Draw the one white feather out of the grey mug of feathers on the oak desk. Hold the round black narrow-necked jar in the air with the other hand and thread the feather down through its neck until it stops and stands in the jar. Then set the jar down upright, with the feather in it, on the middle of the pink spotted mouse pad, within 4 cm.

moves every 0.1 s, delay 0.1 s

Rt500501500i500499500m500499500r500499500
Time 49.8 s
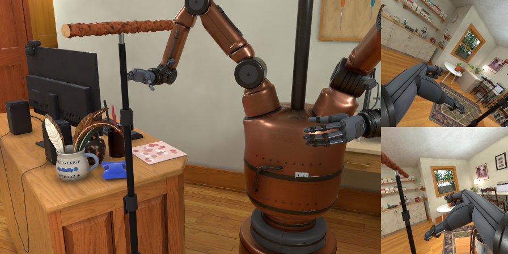C517 R457565574504528404410459484081t513490603i518589604m503590605r489590602e511498620 L566566451408511538538499592081t513510603i518411604m503411605r489410602e638510506

R497500499502500501500t500512501i500488501m500488500r500488500
R491502498506500503500t500512501i500486501
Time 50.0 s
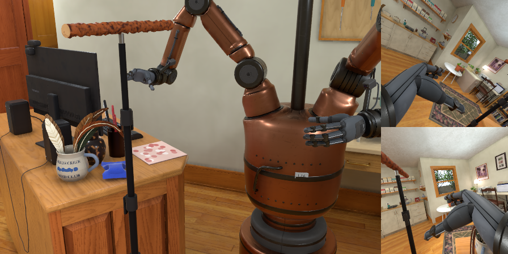C517 R456565574504529405410459484079t513493604i518584605m503586605r489586602e511498620 L566566451408511538538499592081t513510603i518411604m503411605r489410602e638510506

R484503497510500505500t500514500i500487500m500488500r500489500
R477505495514501507500t500512500i500489500m500488500r500489500
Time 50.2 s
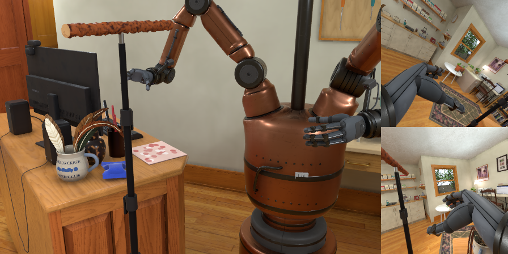C517 R453566573503536407412457481061t513503604i518575605m503577605r489578602e510498620 L566566451408511538538499592081t513510603i518411604m503411605r489410602e638510506

R474506494516501508500t500511500i500490500m500488500r500488500
R474507493517500508500t500506500i500495500m500495500r500494500
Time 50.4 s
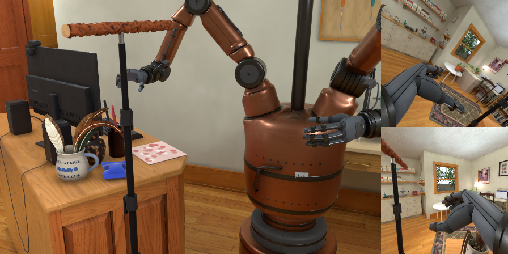C517 R447567572500547412415454476046t513510604i518568605m503569605r490570602e510498619 L566566451408511538538499592081t513510603i518411604m503411605r489410602e638510506

R474507494518500508500t500504500i500497500m500495500r500495500
R474507494517501508500t500509499i500495499m500497499
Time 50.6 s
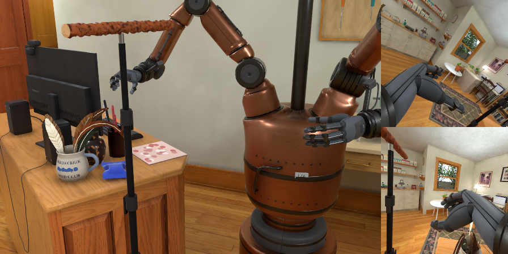C517 R441570571497558419418452469042t513512604i518566605m503567605r490567602e509498618 L566566451408511538538499592081t513510603i518411604m503411605r489410602e638510506

R475508494517501508500t500499500i500499500m500499500
R476509493517501507500t501510498i500494499m500496499
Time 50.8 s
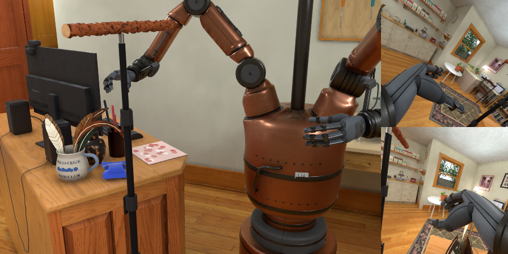C517 R435572570493568427420452464035t513516604i518563605m503565605r490565602e508499617 L566566451408511538538499592081t513510603i518411604m503411605r489410602e638510506

R476508493517501507500t500498500i500501500m500499500
R476509494518501508500
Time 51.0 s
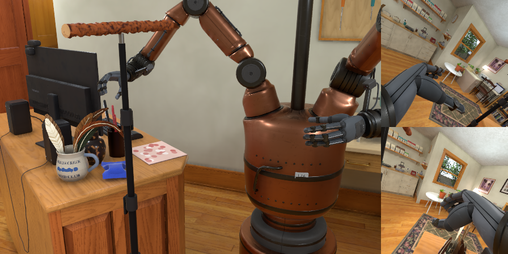C517 R430574568488576436423453458031t513519604i518561605m503563605r490565602e507499616 L566566451408511538538499592081t513510603i518411604m503411605r489410602e638510506

R476510494518501508500m500501501
R477510494517501507500
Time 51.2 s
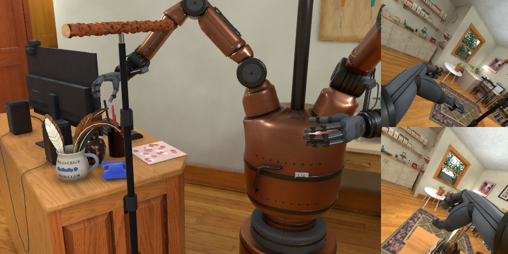C517 R425577567483583447425454452036t513515604i518564605m503564605r490565602e505500614 L566566451408511538538499592081t513510603i518411604m503411605r489410602e638510506

R478510494517501507500m500501500
R479511494518501507500
